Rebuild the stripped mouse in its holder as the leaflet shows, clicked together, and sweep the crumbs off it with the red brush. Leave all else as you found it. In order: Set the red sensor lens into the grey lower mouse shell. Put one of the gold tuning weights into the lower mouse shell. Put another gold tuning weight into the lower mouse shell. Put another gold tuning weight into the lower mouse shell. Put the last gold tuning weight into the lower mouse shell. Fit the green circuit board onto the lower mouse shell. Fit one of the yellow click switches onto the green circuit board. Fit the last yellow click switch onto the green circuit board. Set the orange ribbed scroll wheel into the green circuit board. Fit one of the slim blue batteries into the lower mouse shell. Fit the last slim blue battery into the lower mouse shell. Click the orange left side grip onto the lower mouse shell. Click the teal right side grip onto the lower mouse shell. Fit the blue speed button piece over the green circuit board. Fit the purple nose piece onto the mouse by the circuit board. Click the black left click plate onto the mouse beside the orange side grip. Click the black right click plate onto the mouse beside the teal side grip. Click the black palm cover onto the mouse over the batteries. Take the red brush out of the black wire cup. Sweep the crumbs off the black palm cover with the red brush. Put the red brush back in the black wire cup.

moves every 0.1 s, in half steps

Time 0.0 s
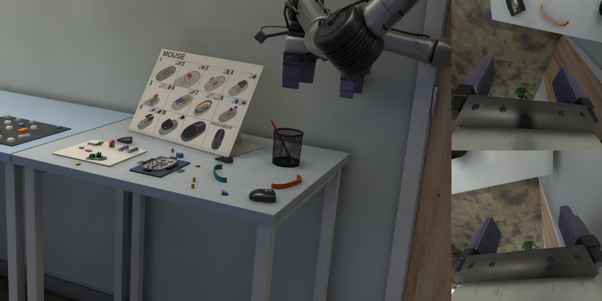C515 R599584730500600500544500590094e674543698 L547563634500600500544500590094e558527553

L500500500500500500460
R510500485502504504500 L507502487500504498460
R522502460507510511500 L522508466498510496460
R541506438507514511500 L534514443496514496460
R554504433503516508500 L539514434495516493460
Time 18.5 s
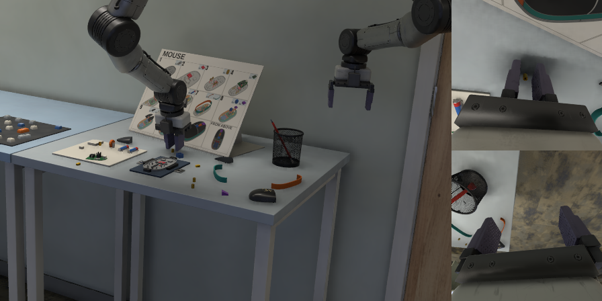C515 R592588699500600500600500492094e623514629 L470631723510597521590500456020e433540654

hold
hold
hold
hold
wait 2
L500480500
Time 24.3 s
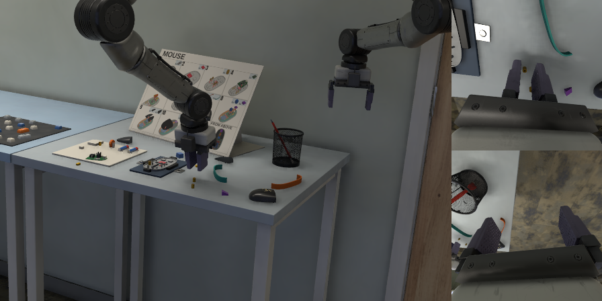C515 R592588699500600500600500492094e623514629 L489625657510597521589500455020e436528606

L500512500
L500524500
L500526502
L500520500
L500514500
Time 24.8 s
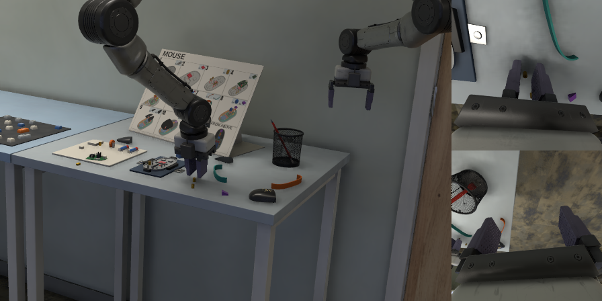C515 R592588699500600500600500492094e623514629 L489630657511597521589500455020e438530607

L500510500
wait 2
L500500500500500500480
hold
L500502500
hold
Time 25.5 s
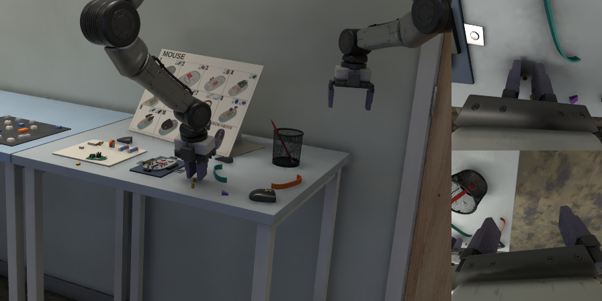C515 R592588699500600500600500492094e623514629 L489631657511597521589500455020e439531608

hold
hold
hold
hold
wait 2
L500478500
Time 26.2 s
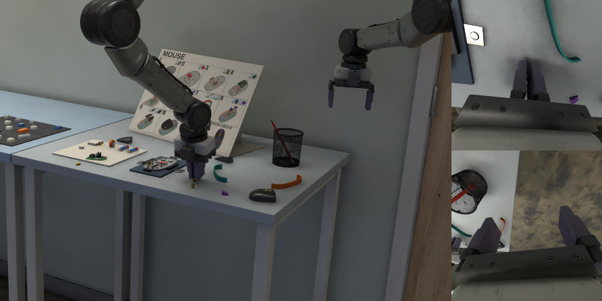C515 R592588699500600500600500492094e623514629 L489631657511597521589500455006e439531608

L498456502
L487446511
L471448523
L445468546
L423490562
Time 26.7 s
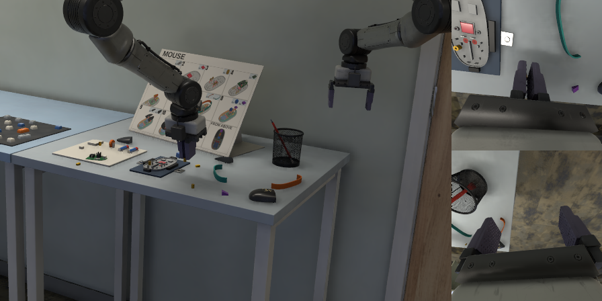C515 R592588699500600500600500492094e623514629 L480619664510597521589500455006e429525608

L418498568
L427504558
L451520539
L476534519
L493528507
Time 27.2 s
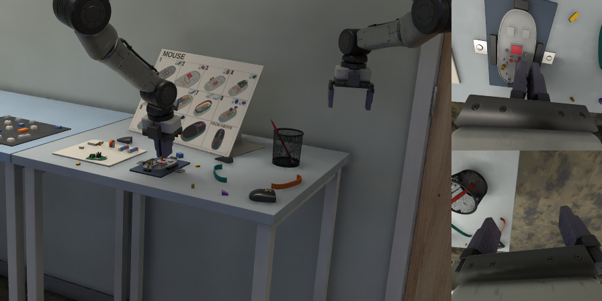C515 R592588699500600500600500492094e623514629 L466624675511597521589500455006e421525618

L500516502
hold
hold
hold
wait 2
L500504500
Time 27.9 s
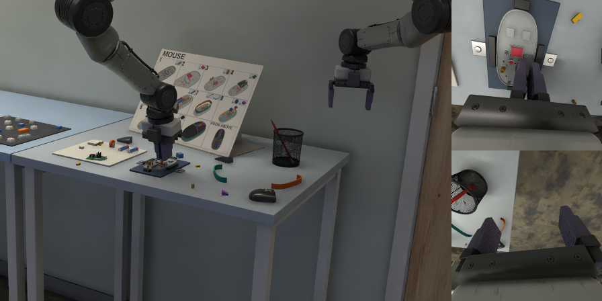C515 R592588699500600500600500492094e623514629 L466625675511597521589500455006e422526618

L500508500500498500500
L500512500
L500516500
L502514500
L502508500e499504508
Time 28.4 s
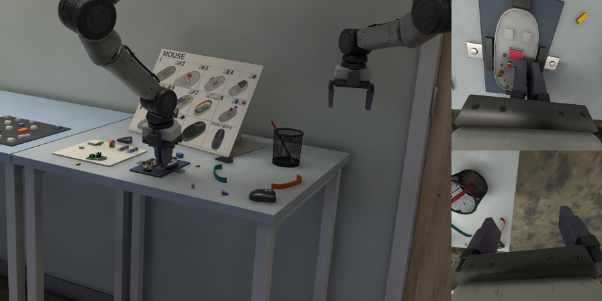C515 R592588699500600500600500492094e623514629 L466629675511597521590500456006e424528619

L500504500
hold
hold
L500502498500500500510
L500502498500500500506
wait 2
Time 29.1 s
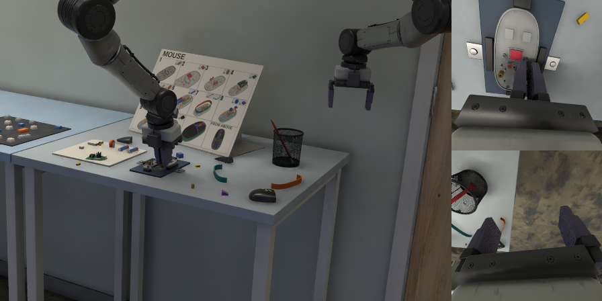C515 R592588699500600500600500492094e623514629 L466629675510597521590500456010e423528620

hold
hold
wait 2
L500480500
L502462496500500500508
L517462472
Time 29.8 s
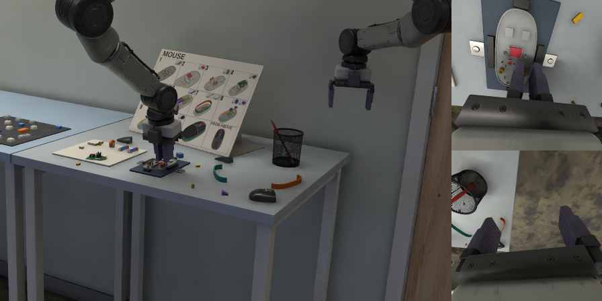C515 R592587699500600500600500492094e623514629 L466626675510597521590500456012e422526619

L540472444
L561484418
L569494405
L571500401
L564504408
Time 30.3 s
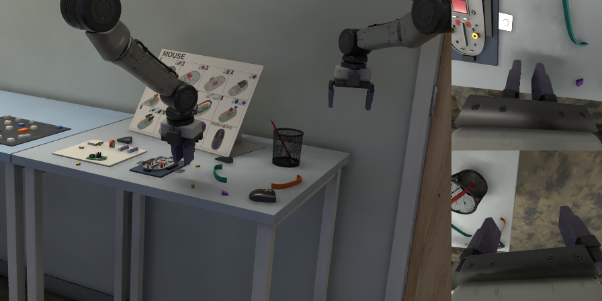C515 R592588699500600500600500492094e623514629 L482621653510597521590500456020e430523603

L545516437
L524524466
L509518487
hold
hold
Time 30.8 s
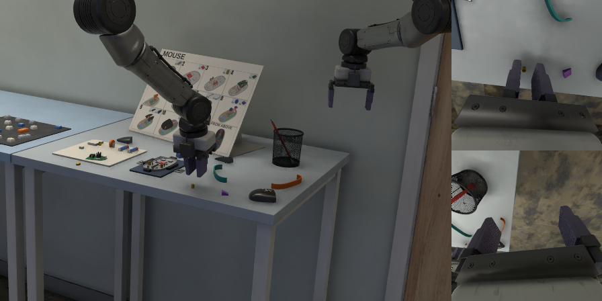C515 R592588699500600500600500492094e623514629 L489624644510597521590500456020e437523598

hold
hold
L500514502e501508510
L500526502
L500526502
L500520498
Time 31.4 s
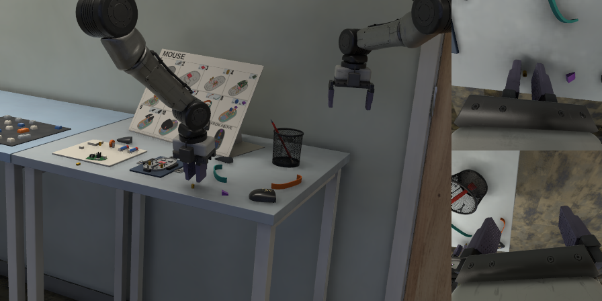C515 R592588699500600500600500492094e623514629 L489629644510597521590500456020e438525600

L500514500
L500510502
hold
hold
L500500498500500502480
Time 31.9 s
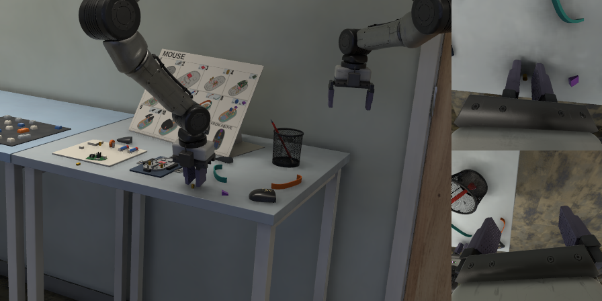C515 R592588699500600500600500492094e623514629 L489631644510597521590500456020e440527600

hold
hold
hold
hold
hold
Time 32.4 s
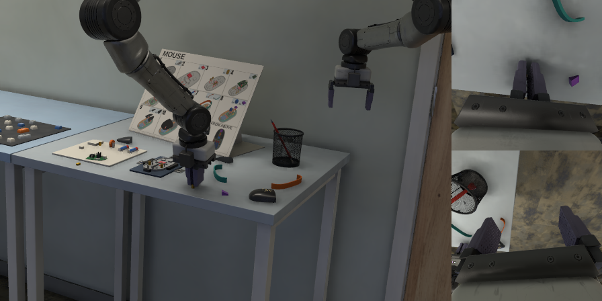C515 R592588699500600500600500492094e623514629 L489631644510597521590501456006e440527600

hold
hold
L500480500
L498456504
L484446518
L470448539
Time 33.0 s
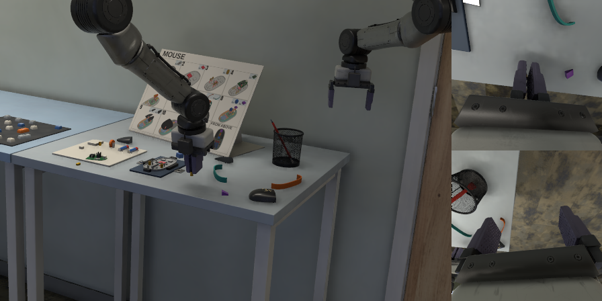C515 R592588699500600500600500492094e623514629 L487622647510597521590501456006e436523599

L450466569
L432488591
L424500602
L425502600e450502573
L429500595
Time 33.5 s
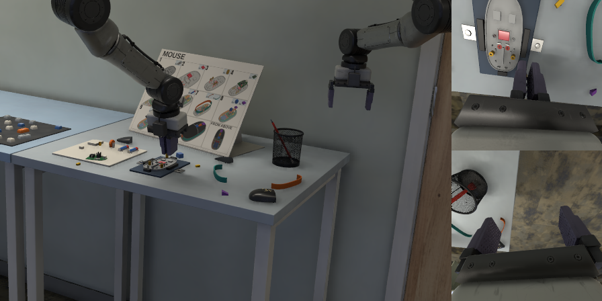C515 R592587699500600500600500492094e623514629 L470619669510597521590500456006e422523613

L434502585
L455518560
L476534532
L493530511
L498516502
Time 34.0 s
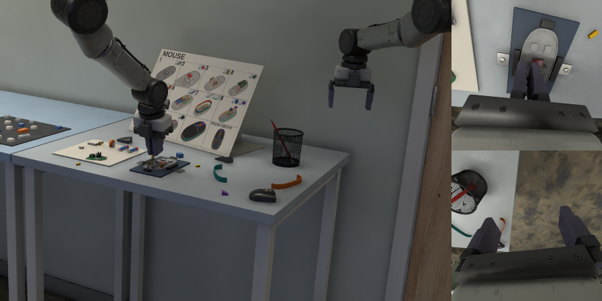C515 R592587699500600500600500492094e623514629 L459625683510597521590500456006e418525624

hold
hold
L502500500
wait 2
L500504500
L500508502
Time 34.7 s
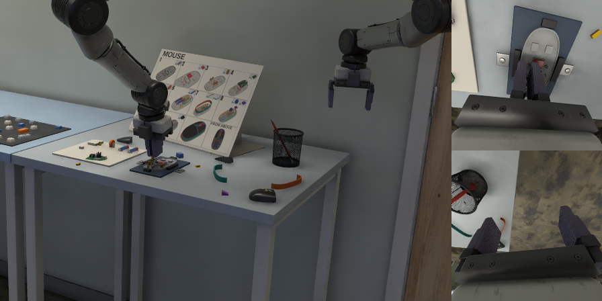C515 R592588699500600500600500492094e623514629 L459626683510597521590501456006e419525624

L500512502
L500516500
L500514500
L500510500
L498504500
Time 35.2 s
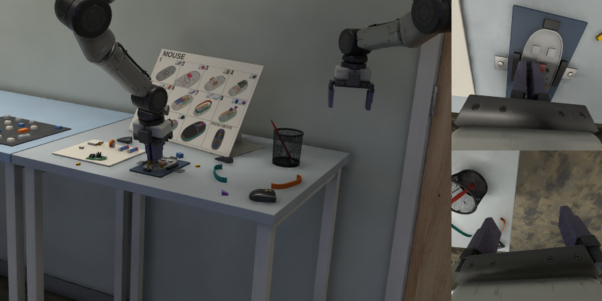C515 R592588699500600500600500492094e623514629 L459629683510597521590501456006e421527625

hold
hold
L500500500
hold
hold
hold
L500500500500500500510
L500500500500500500506
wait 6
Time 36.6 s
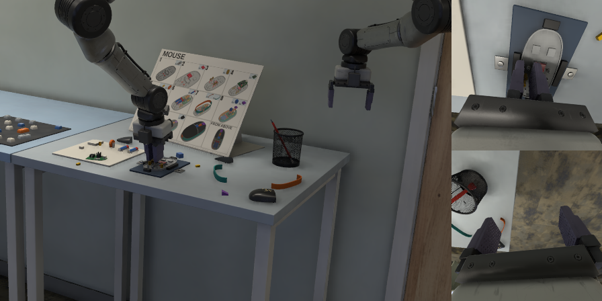C515 R592588699500600500600500492094e623514629 L459629683510597521590501456012e421527625

L500482500
L496464504498498500500
L474464519498484500500
L453472543500466500500
L433484563502450500500
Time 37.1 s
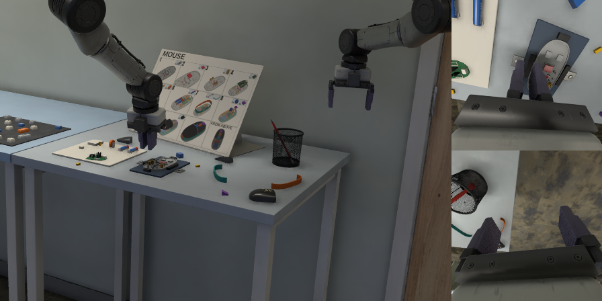C515 R592588699500600500600500492094e623514629 L452621689506597521596500472012e417524624

L417494575500440500500
L411500581500436500500
L411500583502436500500
L413500579500436500500
L413500579500436500500
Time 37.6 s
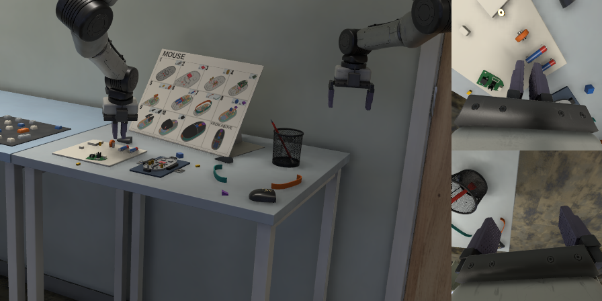C515 R592588699500600500600500492094e623514629 L430621709494597522596500527012e420529633

L415500577500438500500
L424500568500444500500e513518562
L444508548500460502500
L466514531500476502500
L487512511500488500500
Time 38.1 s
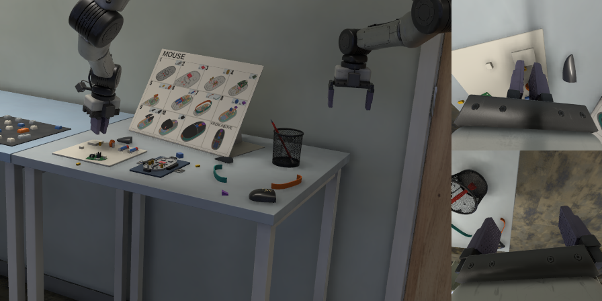C515 R592588699500600500600500492094e623514629 L412623725485598517575500566012e424534647

hold
hold
hold
hold
L500514498
L500526498
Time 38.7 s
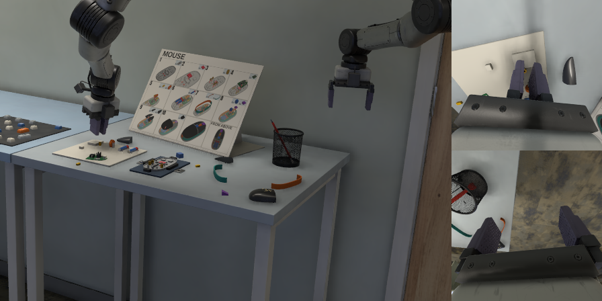C515 R592588699500600500600500492094e623514629 L411624724485597517574500567012e425534648

L502526500
L502520500
L500514500
L500508500
L500504500
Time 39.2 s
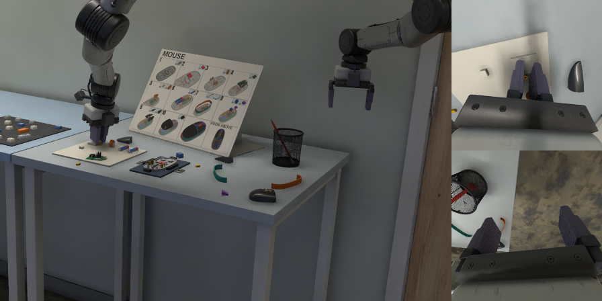C515 R592588699500600500600500492094e623514629 L411629724485597517574500567012e427536651

L500502500
hold
L500500500500500500488
L500500500
hold
hold
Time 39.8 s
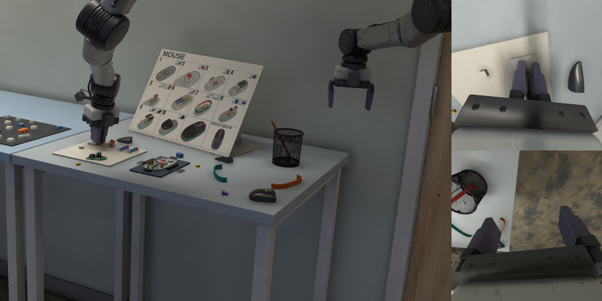C515 R592588699500600500600500492094e623514629 L411629724485597517574500567007e427536651

hold
hold
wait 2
L500480500
L504458496500502500500
L520450482500514500500
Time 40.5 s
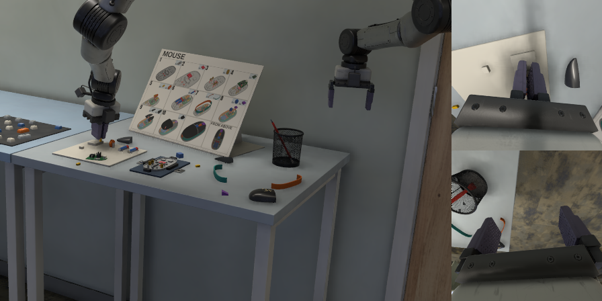C515 R592588699500600500600500492094e623514629 L412625724485597517575500566006e425535648

L542458464500528500500
L566476445500540500500
L584494431500550500500
L591500423500556500500
L591502423500556500500e485476454
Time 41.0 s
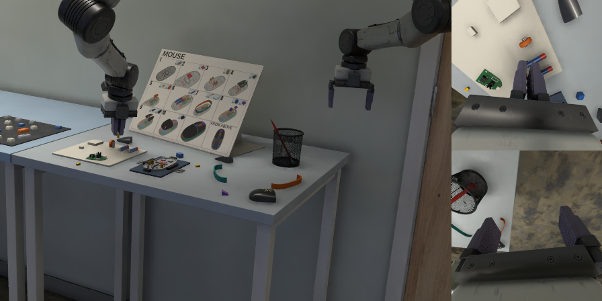C515 R592588699500600500600500492094e623514629 L430619709492597522595500532006e421529632

L591502423500556500500e486478462
L591502423498556498500e494484465
L591500423498556498500e498488468
L589500425500556500500e501490474
L584500429500552500500
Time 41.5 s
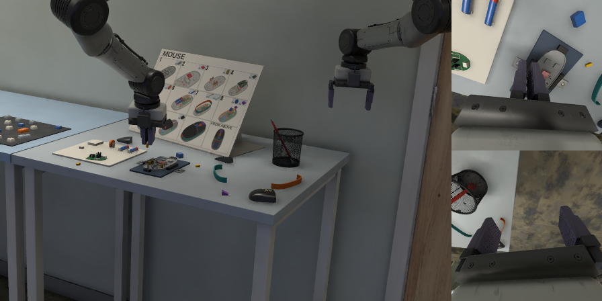C515 R592588699500600500600500492094e623514629 L456619688504597522598500479006e419525622

L575504438500544500500
L551520459500530500500
L526534479500516500500
L509528493
L500516498498502500500
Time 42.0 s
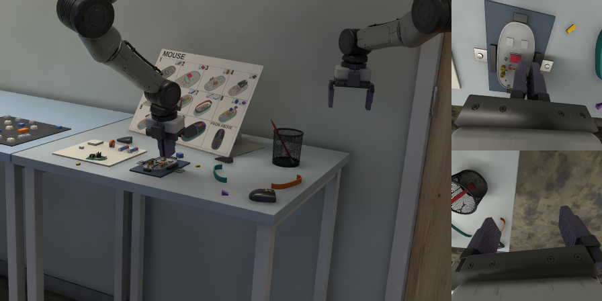C515 R592588699500600500600500492094e623514629 L468624678509597520590501456006e423527621

hold
hold
hold
hold
hold
L500504500
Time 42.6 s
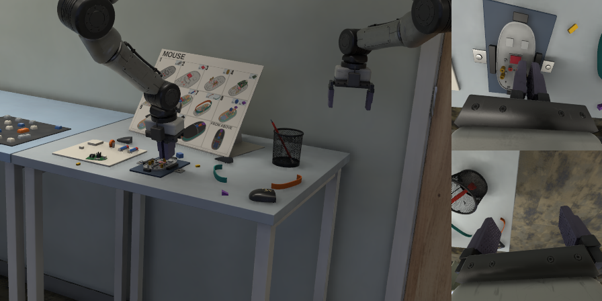C515 R592588699500600500600500492094e623514629 L468625678510598520590500455006e423527621

L500508500
L500512500
L500514500
L500514500
L500510500
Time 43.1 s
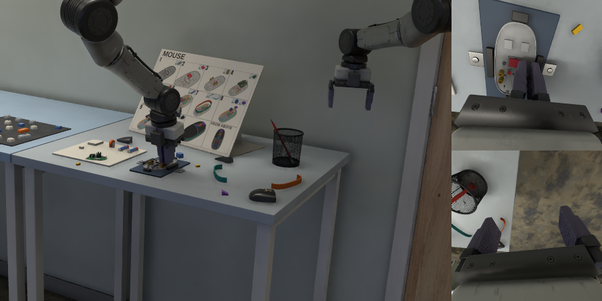C515 R592588699500600500600500492094e623514629 L468628678510598520590500455006e424529622

hold
L500502500
hold
hold
L500500500
hold
hold
hold
L500500500500500500510
L500500500500500500506
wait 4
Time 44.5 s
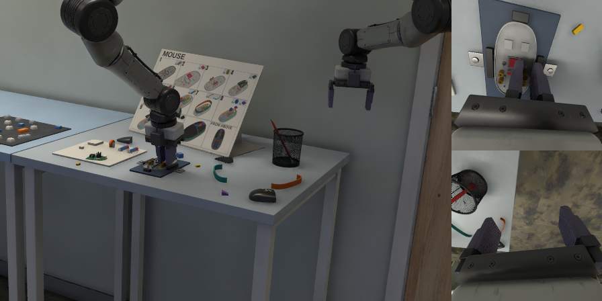C515 R592588699500600500600500492094e623514629 L468628678510598520590500455015e424529622

hold
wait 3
L500482500
L496464502500502500513
L475464503498518502500
L455474509496536504500
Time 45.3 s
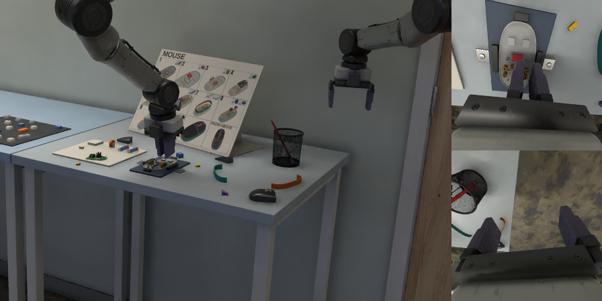C515 R592588699500600500600500492094e623514629 L466623679510598518587500450012e420525622

L434488515493554505500
L420498517491568507500
L411502519491572509500
L409502518493572511500
L409502518495574511500
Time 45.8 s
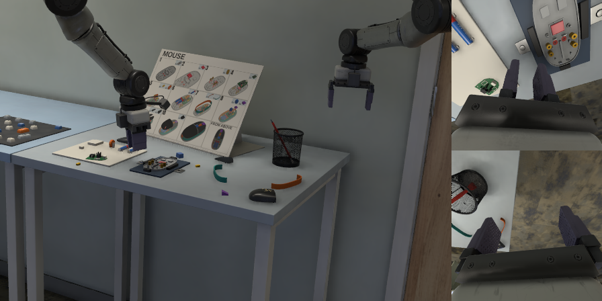C515 R592588699500600500600500492094e623514629 L444622683510599505543500410025e405515638

L411502521497574512500
L415500519499570512500
L426502516499562512500
L448512512499542508500
L471520509500524504500
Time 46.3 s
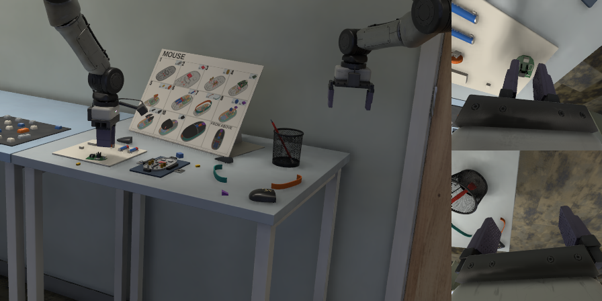C515 R592588699500600500600500492094e623514629 L423623687501600500486500401025e400509647

L490516503
hold
L500500498502500500500
hold
hold
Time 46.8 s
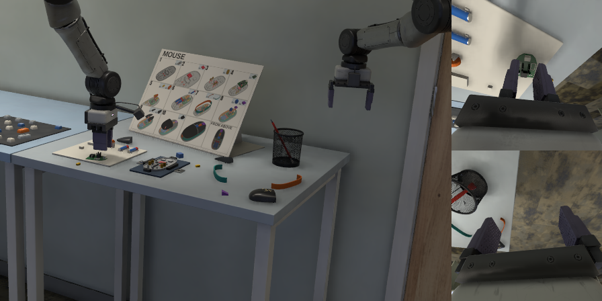C515 R592588699500600500600500492094e623514629 L422625688500600500481500402025e400510648

hold
L500512500
L498524500498498500500
L500526500
L500522500
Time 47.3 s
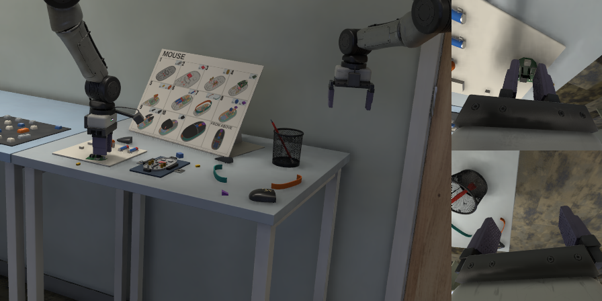C515 R592588699500600500600500492094e623514629 L421629688500600500482500402025e402513649

L500516500
L500508500
L500504500
hold
hold
